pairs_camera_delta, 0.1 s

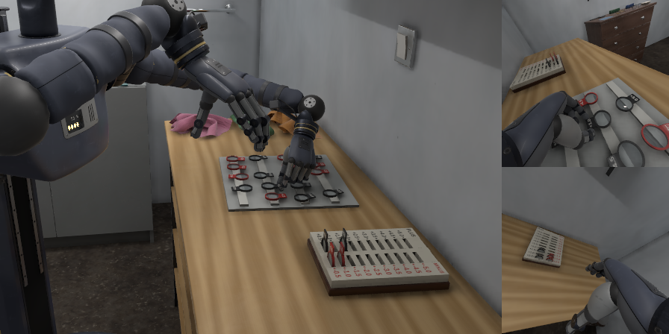R -37 -52 915, -3 92 39, 95 14 -27, 96, tips 15 -12 123, 21 106 124, 4 106 125, -13 107 122, -28 104 102. L 81 43 1438, -40 86 31, -8 -38 92, 9, tips 15 -30 125, 15 -66 125, 6 -43 74, -10 -40 66, -22 -39 60. Base. Camera 627, 3 -92 -39

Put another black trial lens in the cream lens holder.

R: position x=+0 y=+0 z=+0 | L: position x=+0 y=+0 z=+0 grip=-2 thumb thumb_x=+0 thumb_y=-1 thumb_z=+0 index index_x=-1 index_y=+0 index_z=+0 middle middle_x=+0 middle_y=+0 middle_z=+0 ring ring_x=+0 ring_y=+0 ring_z=+0 little little_x=+0 little_y=+0 little_z=-1 | base forward=+0 left=+0 turn_left=+0.0
